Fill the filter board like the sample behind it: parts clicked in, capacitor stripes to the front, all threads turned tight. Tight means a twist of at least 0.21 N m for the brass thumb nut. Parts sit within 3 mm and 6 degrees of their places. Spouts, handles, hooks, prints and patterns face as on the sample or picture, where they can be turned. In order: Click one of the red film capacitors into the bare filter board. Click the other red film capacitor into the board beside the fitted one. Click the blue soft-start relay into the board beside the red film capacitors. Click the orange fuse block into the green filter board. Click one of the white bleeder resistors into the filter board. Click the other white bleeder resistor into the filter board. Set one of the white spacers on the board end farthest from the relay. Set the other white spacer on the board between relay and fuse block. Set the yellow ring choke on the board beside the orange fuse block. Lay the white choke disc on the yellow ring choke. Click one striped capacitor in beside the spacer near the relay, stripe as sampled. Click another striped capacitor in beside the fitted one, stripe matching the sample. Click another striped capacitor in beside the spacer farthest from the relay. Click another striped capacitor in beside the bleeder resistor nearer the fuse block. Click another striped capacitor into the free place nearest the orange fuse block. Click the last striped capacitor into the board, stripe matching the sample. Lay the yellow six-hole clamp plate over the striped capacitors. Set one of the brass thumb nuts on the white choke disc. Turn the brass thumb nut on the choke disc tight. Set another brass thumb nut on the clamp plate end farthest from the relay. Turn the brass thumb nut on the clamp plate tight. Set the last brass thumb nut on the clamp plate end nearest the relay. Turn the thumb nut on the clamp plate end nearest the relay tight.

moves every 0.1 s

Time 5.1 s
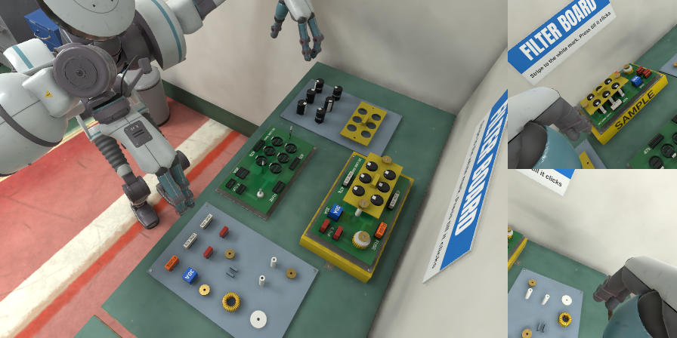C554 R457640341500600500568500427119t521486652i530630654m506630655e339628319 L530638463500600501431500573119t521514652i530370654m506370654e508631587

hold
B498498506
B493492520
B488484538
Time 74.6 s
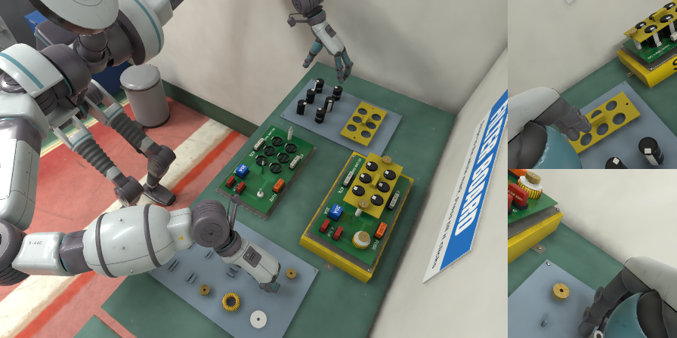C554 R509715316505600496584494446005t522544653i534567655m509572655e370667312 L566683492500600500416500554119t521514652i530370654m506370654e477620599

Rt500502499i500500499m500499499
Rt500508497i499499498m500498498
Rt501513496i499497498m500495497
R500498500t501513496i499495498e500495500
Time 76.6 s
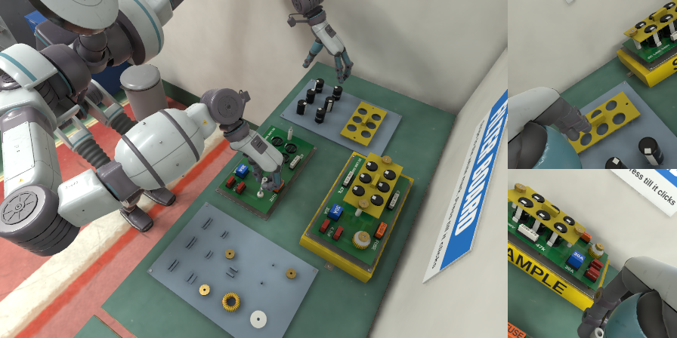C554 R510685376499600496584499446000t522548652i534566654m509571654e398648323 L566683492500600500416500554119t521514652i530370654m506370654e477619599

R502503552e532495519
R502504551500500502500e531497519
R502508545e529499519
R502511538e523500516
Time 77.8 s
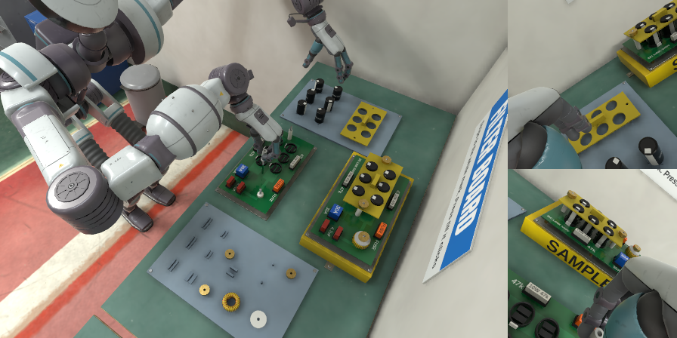C554 R511693405496600496584501445000t522548652i534566654m509571654e415649334 L566683492500600500416500554119t521514652i530370654m506370654e477619599

R496503502497499492500
R496504501497499493500
R498505500
R500506500
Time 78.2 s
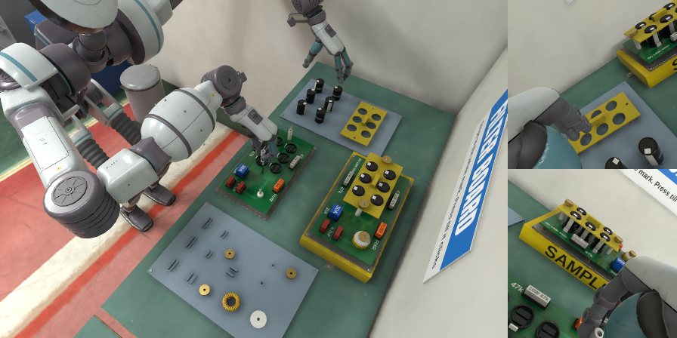C554 R510695406505600493584492446000t522548652i534566654m509571654e414651333 L566683492500600500416500554119t521514652i530370654m506370654e477619599

R501506500
R500504500
R500502500
hold
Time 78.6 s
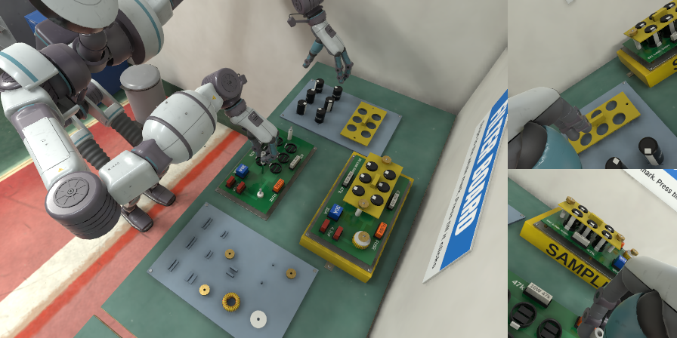C554 R510697406505600493584492446000t522548652i534566654m509571654e414652333 L566683492500600500416500554119t521514652i530370654m506370654e477619599

hold
R500508500
R500517500e500507499
R500523500e500509499
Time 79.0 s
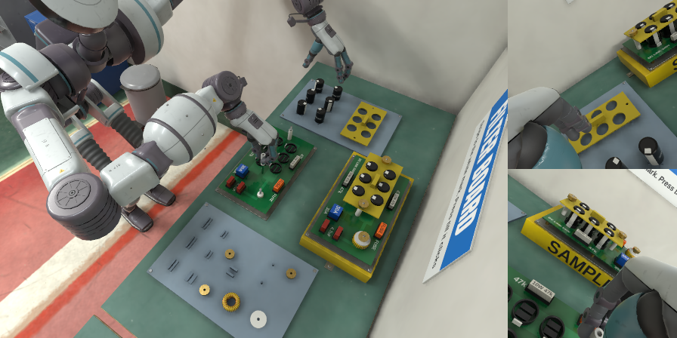C554 R510700406504600493584492446000t522548652i534566654m509571654e414653333 L566683492500600500416500554119t521514652i530370654m506370654e477619599

R500523500e500511499
R500520500e500511500
R499518500e500510500
R500513501e500507500
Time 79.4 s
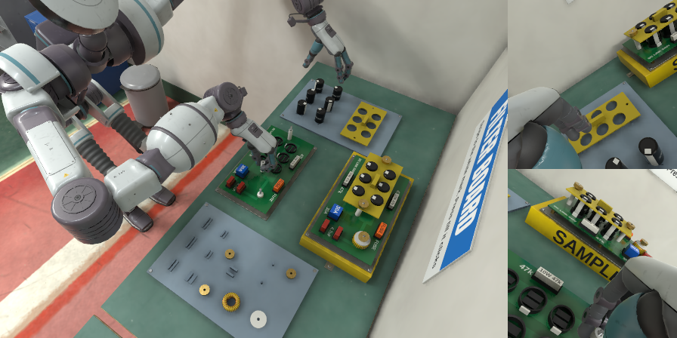C554 R510709406504600493584492446000t522548652i534566654m509571654e414658332 L566683492500600500416500554119t521514652i530370654m506370654e477619599

R500510500e500505500
R500504500
hold
hold
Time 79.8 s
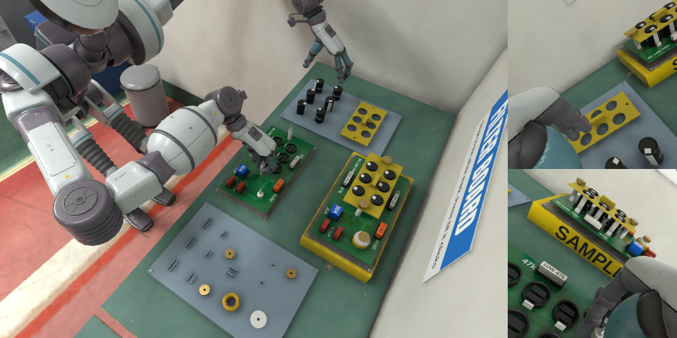C554 R510712406504600493584492446000t522548652i534566654m509571654e414659332 L566683492500600500416500554119t521514652i530370654m506370654e477620599

R500500501
hold
hold
R500499500t501505499i499498500m500496499
Rt501500500i500499500m500499500
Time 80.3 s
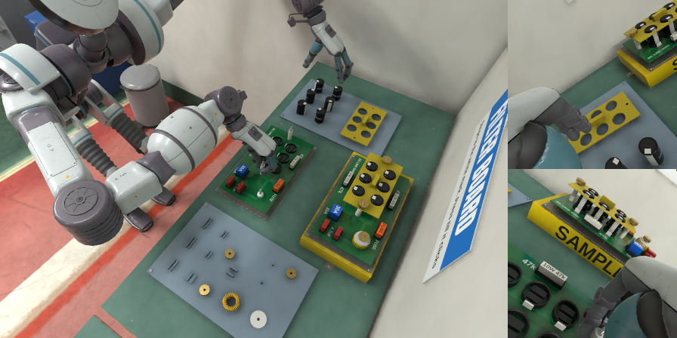C554 R510712406504600493584492446000t522548652i534566654m509571654e414659332 L566683492500600500416500554119t521514652i530370654m506370654e477620599

R500499500t500499500i500501500m500501500
hold
R500499500t500500499i500501499m500501499
R500497500t500499500i500502500
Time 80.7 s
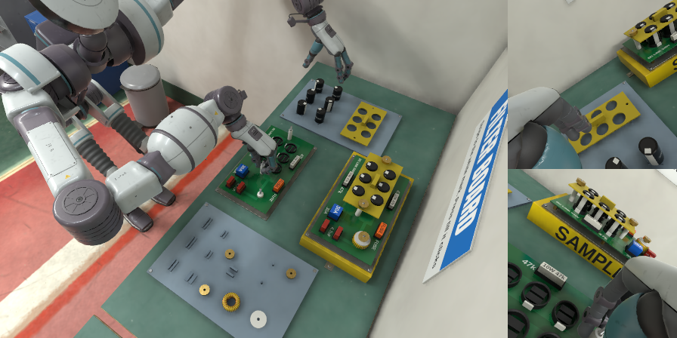C554 R510711406504600493584492446003t522547652i534567654m509573654e414659332 L566683492500600500416500554119t521514652i530370654m506370654e477620599

R500485500t500495500i500506500m500505500
R499474498t500490501i500514500m500510500
R497472487500502500500t500487501i500519500m500514500e491485494
R494480472501504500500t500486501i500516500m500512500e482489488
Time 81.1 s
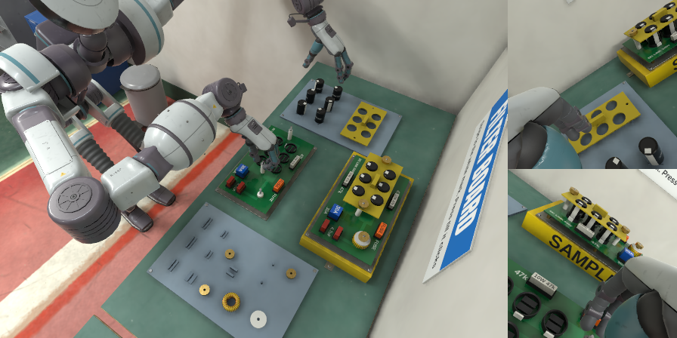C554 R509703404504600493584492446024t521537653i534580654m509583654e412655331 L566683492500600500416500554119t521514652i530370654m506370654e477619599

R492489459501506500500t500487501i500511501m500510501e474494483
R489497451501507501500t500487500i500509501m500509500e469499481
R489500448501507501500t500488500i500509501m500509500e467501481
R489501448501507501500i500507500e468503483
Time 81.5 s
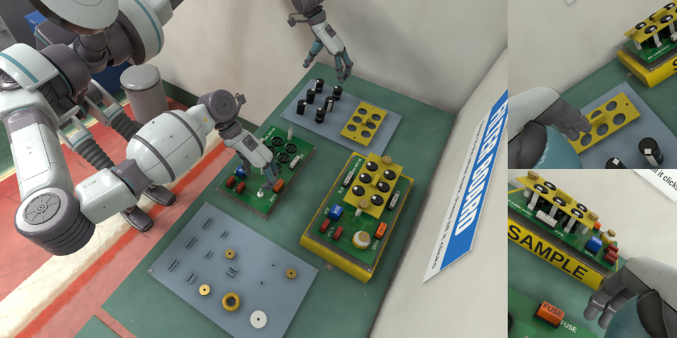C554 R505700384503600494578494438054t521522653i534595655m509596654e399653323 L566683492500600500416500554119t521514652i530370654m506370654e477620599

R489500449501508501500e468502484
R489499449501508500500e469502486
R489500449501507500500e469503487
R489501449501507500500e471501489
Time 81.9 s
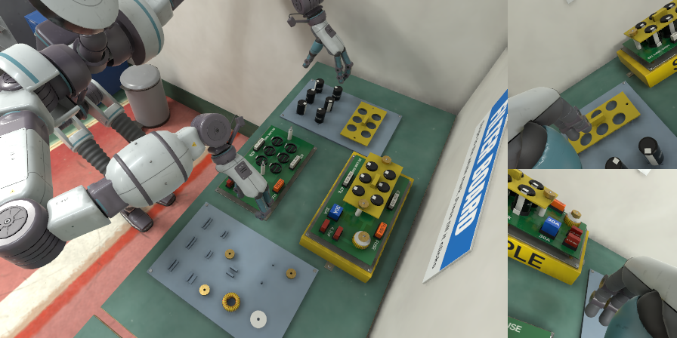C554 R501700362502600496571496429061t521517653i534598655m509599654e386655317 L566683492500600500416500554119t521514652i530370654m506370654e477620599

R489500449500507500500e473499491
R489500449500507501500e475501492
R489499448501507501500e476501493
R489501448501508500500e478503494
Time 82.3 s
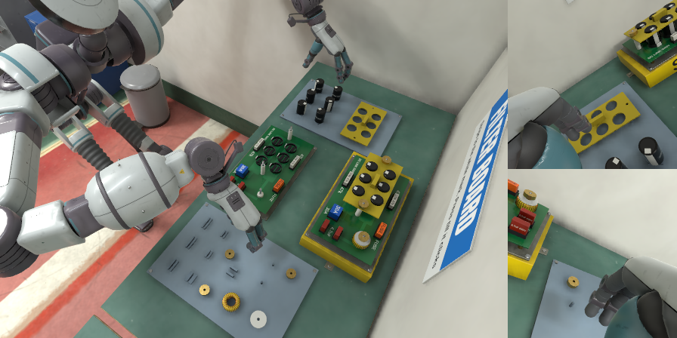C554 R496700339500600497563498422061t521517653i534598655m509599654e374655313 L566683492500600500416500554119t521514652i530370654m506370654e477620599

R490500449501508500500e480502495
R489503450501507500500e481501496
R489505450500507500500e481502496
R490509452500507500500e485504497
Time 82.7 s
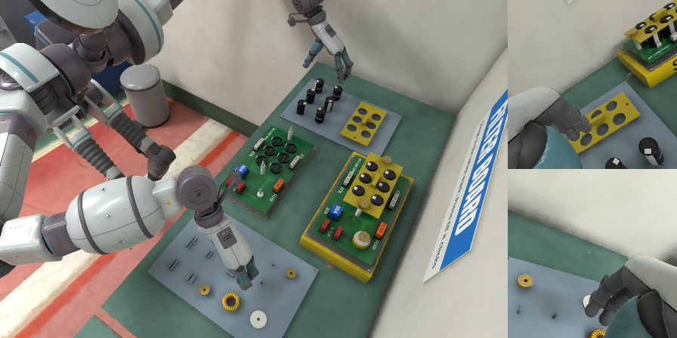C554 R492701317500600499554499416061t521517653i534598655m509599654e366656311 L566683492500600500416500554119t521514652i530370654m506370654e477619599

R491515458500506500500e489507498
R493518467500505500500e490507498
R495522481500504499500
R498520492500503499500
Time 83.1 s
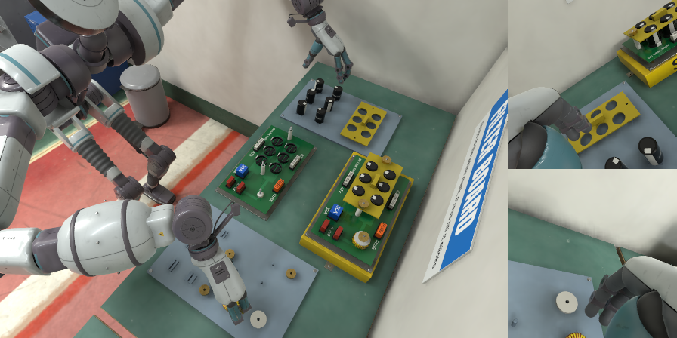C554 R489709303500600500547500412061t521517653i534598655m509599654e362659310 L566684492500600500416500554119t521514652i530370654m506370654e477620599

R500512498
hold
hold
hold
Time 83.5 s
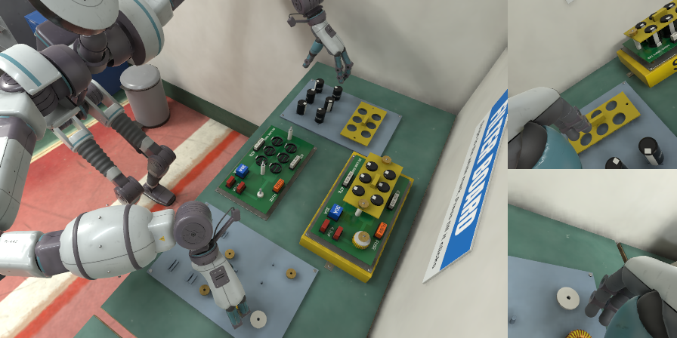C554 R489712302501600500546500411061t521517653i534598655m509599654e361661310 L566683492500600500416500554119t521514652i530370654m506370654e477620599

R501507500t500506500i500496500m500497500
R501514500t500508500i500495500m500495500
R500516500i500495500m500495500
R500512500t500504500i500495500m500495500
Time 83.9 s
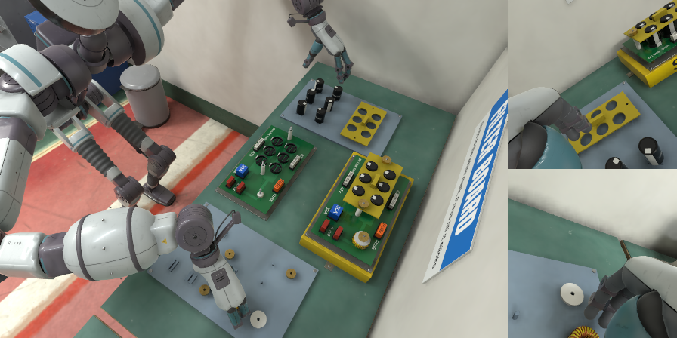C554 R489716302501600500546500411050t521524653i534594655m509595654e362663310 L566683492500600500416500554119t521514652i530370654m506370654e477620599

R500509500t500503500i500495500m500495500
R500505500t500503500i500495500m500495500
R500502500t500499500i500495500m500495500
Ri500495500m500495500
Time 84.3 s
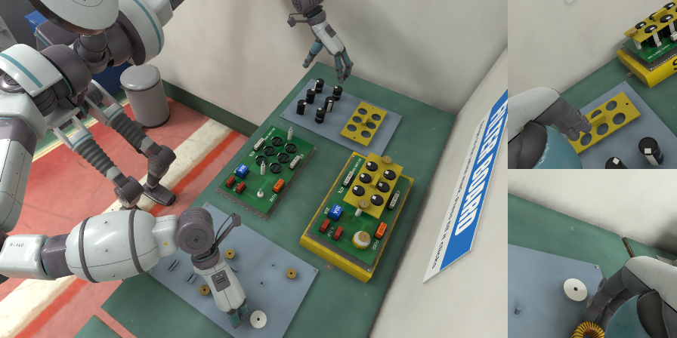C554 R489719302501600500546500411042t521526653i534588655m509589654e362664310 L566683492500600500416500554119t521514652i530370654m506370654e477620599

Ri499500500m500495500
Ri500502500m500495500
Rt500505500i500498500m500500499
Rt501511498i500494499m500498499
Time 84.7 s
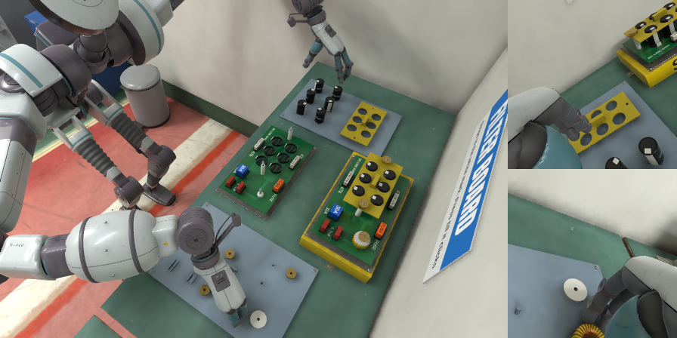C554 R489719302501600500546500411042t521524654i534588655m509585655e362664310 L566683492500600500416500554119t521514652i530370654m506370654e477620599

R500498500t501516497i499492498m500496498
R500485501t501512498i499494499e501490500
R501470505t500509499e501484500
R504459515t500510498e506483501
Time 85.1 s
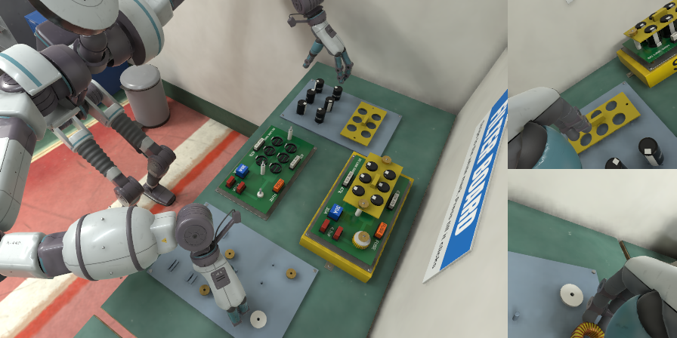C554 R489713303501600500546500411039t522527653i534586655m509586654e362661310 L566683492500600500416500554119t521514652i530370654m506370654e477620599

R506458525t501512498i499493499m500494499e511484502
R510464535t501514497i499493498m500494498e519486504
R512474542e523488505
R513485548e526491506
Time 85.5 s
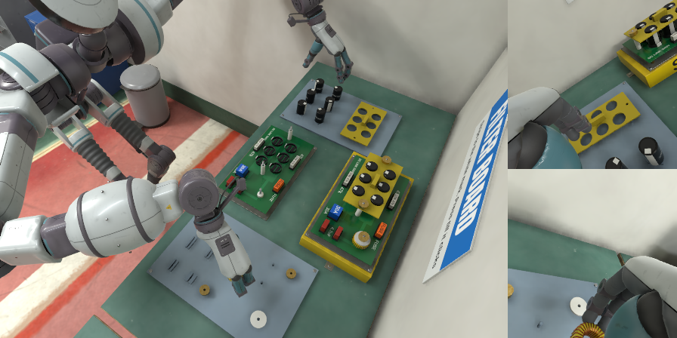C554 R493698317501600500546500411039t521527653i534586655m509586654e369655311 L566683492500600500416500554119t521514652i530370654m506370654e477619599

R513491550e528495507
R513495551e529497508
R513498551e532498510
R513500550e532498511
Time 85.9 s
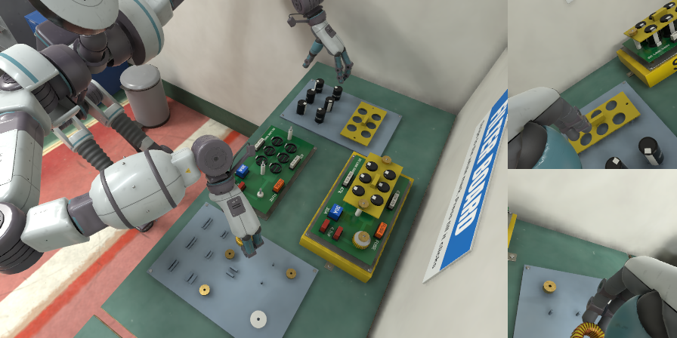C554 R498695339501600500546499411039t521527653i534586654m509586654e381653315 L566683492500600500416500554119t521514652i530370654m506370654e477620599

R514500551e534498513
R514500551e534498514
R513501551e535497516
R512503551e536499518
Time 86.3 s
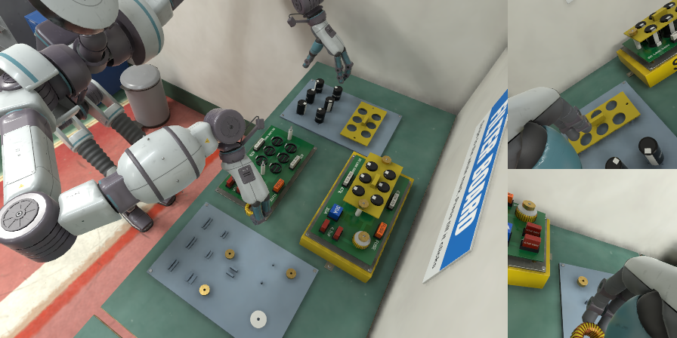C554 R504696361501600500546500411039t521527653i534586654m509586654e395652321 L566683492500600500416500554119t521514652i530370654m506370654e477619599

R513504549e535498519
R512507543e529487518
R509510536e525486517
R505514523e515498510
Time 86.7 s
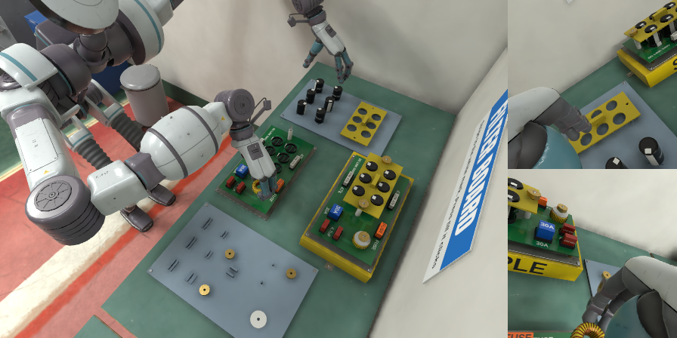C554 R508699380501600500546499411039t521527653i534586654m509586654e408648329 L566683492500600500416500554119t521514652i530370654m506370654e477619599

R502518512e507508504
R501511504
hold
hold
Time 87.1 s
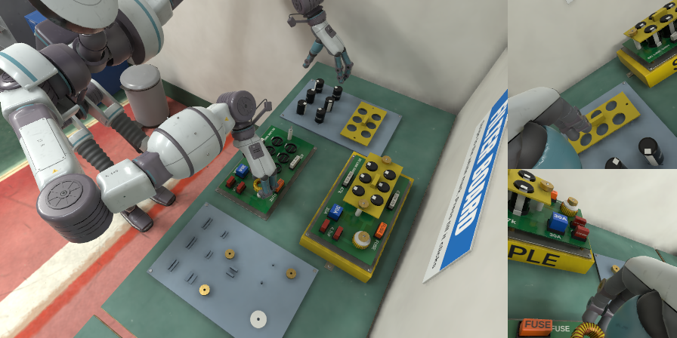C554 R509704383500600500546500411039t521527653i534586654m509586654e411651331 L566683492500600500416500554119t521514652i530370654m506370654e477619599

hold
hold
R500509499
R500519499
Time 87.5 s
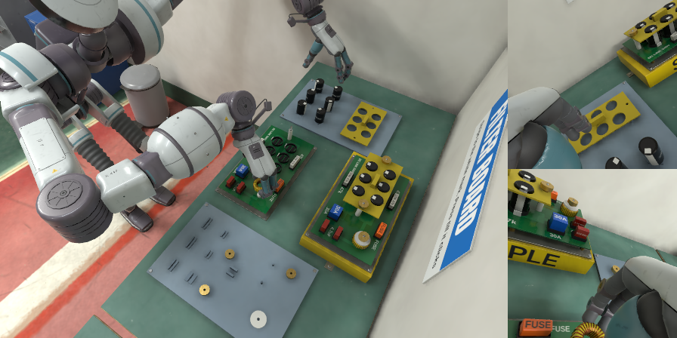C554 R509704383501600500546500411039t521527653i534586654m509586654e410651330 L566683492500600500416500554119t521514652i530370654m506370654e477619599

R500523500
R500521500e501509500
R500516500e502506501
R500510500e499505499
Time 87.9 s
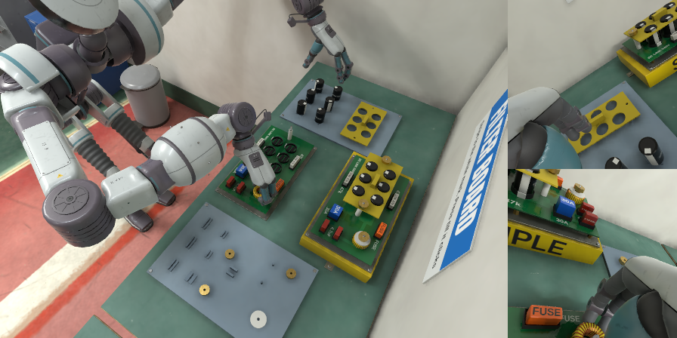C554 R509714383500600500546500411039t521527653i534586654m509586654e411656330 L566684492500600500416500554119t521514652i530370654m506370654e477620599

R499505501e500502500
hold
R500500500
hold
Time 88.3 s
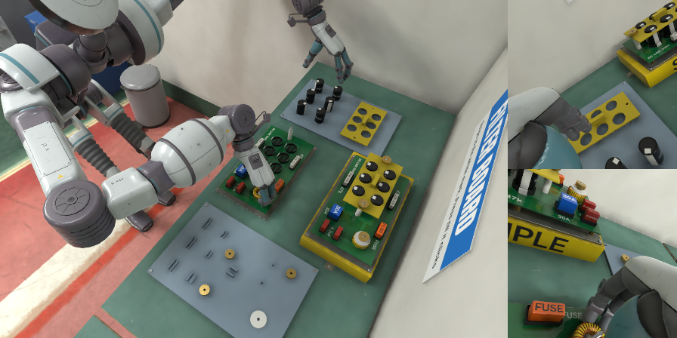C554 R509715383501600500546500411039t521527653i534586654m509586654e411656330 L566683492500600500416500554119t521514652i530370654m506370654e477620599

hold
hold
Rt500507499i500496499m500497499
R500498500t500501500i500499500m500499500
Rt500499500i500501500m500501500
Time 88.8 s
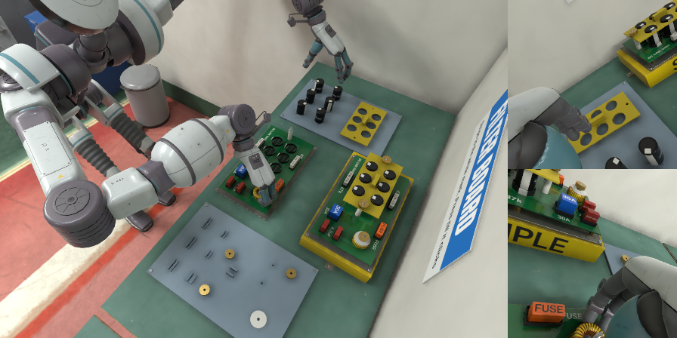C554 R509715383501600500546500411041t521525653i534586655m509586654e411656330 L566683492500600500416500554119t521514652i530370654m506370654e477620599

R500497500
R500492500t500499500i500501500m500501500
R500484500i500501500m500501500
R500476500t500496500i500505500m500505500
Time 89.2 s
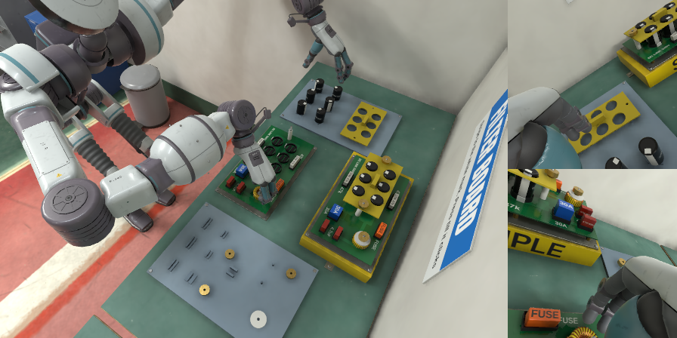C554 R509710383500600500546500411043t521524653i534588655m509588654e411655330 L566683492500600500416500554119t521514652i530370654m506370654e477620599

R500473500t500493500i500509500m500509500
R500482500t500493500i500510500m500510500e500488501
hold
hold
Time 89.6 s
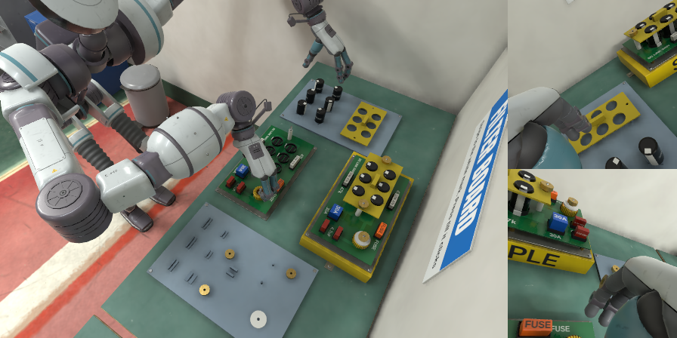C554 R509704383501600500546500411060t521518653i534598655m509598654e410651330 L566683492500600500416500554119t521514652i530370654m506370654e477619599

hold
R500500500
Rt500497501i498505501m499494498
Rt500488502i495515502m498478486
Rt500477500i493523500m498463465
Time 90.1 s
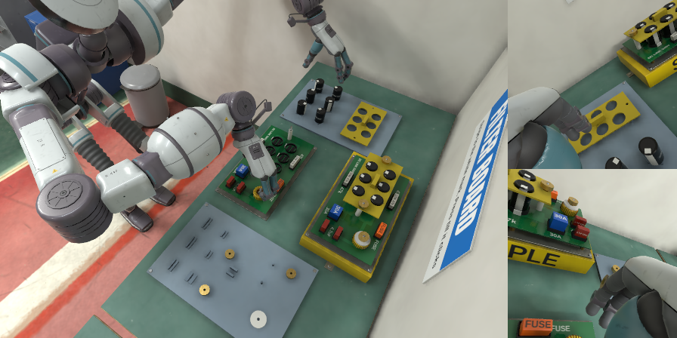C554 R509704383501600500546500411065t521512654i532605656m508589650e410651330 L566683492500600500416500554119t521514652i530370654m506370654e477619599

Rt501475498i493523498m500465450
Rt501482497i493515496m501482459
Ri495507498m501494476
Rt500497499m501498490
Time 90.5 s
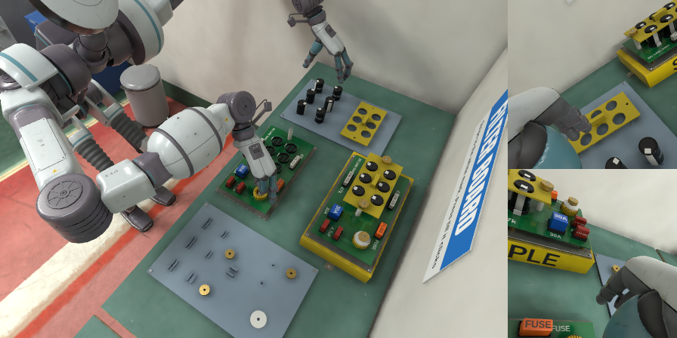C554 R509704383501600500546500411085t522487652i523629653m508556597e410651330 L566683492500600500416500554119t521514652i530370654m506370654e477619599

hold
hold
R500492490t500506501i500499500
R499485478500501499500t500510501i499496501
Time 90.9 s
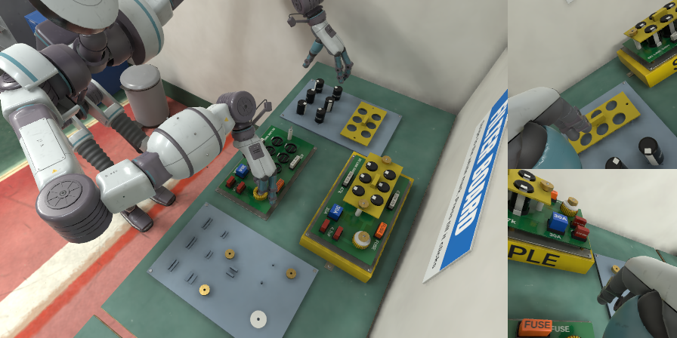C554 R509703382500600500546500411083t522488652i522629653m509554593e410650330 L566683492500600500416500554119t521514652i530370654m506370654e477619599

R498485464t500512501i499493501
R497490455500501499500t500511500i500490501e476496486
R498494451500502499500t500511500i500490501e472497484
R498497450t500511500i500490500e474500486
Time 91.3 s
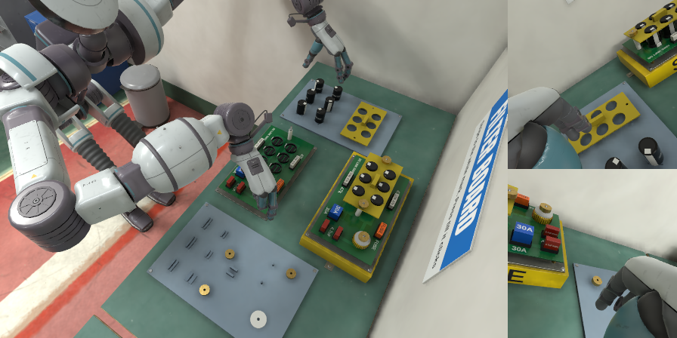C554 R508698364502600500544499410062t522503653i522618654m509554593e400648324 L566683492500600500416500554119t521514652i530370654m506370654e477620599

R498499450500501499500t500509499i500490500e474501487
R498499450500501498500t500510494i500489500e475502488
R497500451499501498500t501511486i500490494e478502490
R497500450499502499500t500504493i501490488e479503491
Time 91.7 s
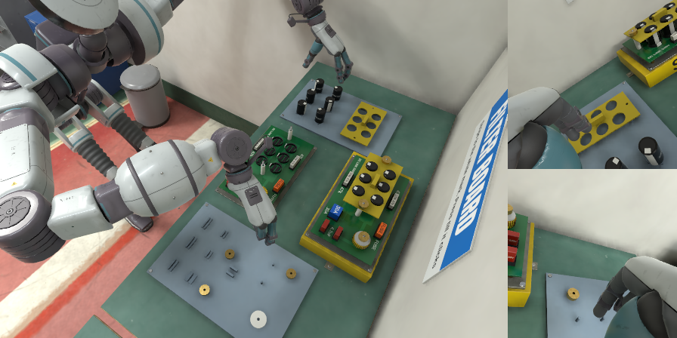C554 R508698345503600501543499410044t522515650i522606654m509554593e389649319 L566683492500600500416500554119t521514652i530370654m506370654e477620599

R498499450i501495492e480502492
R498501450500501498500t500501497i501497493e482502493
R498502451500501498500t502502495i501498495
R497503450499502498500t500502497i501499497
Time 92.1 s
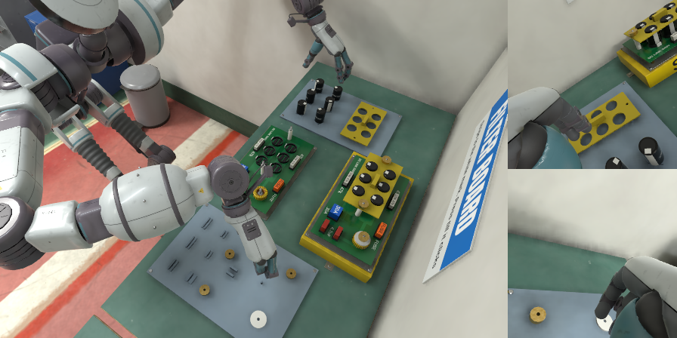C554 R507698321505600501541499409035t523520641i523596642m509554593e382650315 L566683492500600500416500554119t521514652i530370654m506370654e477619599

R497507451t500501498i500500499
R498511453499501498500e489506496
R498518457e492506497
R498525462500501499500
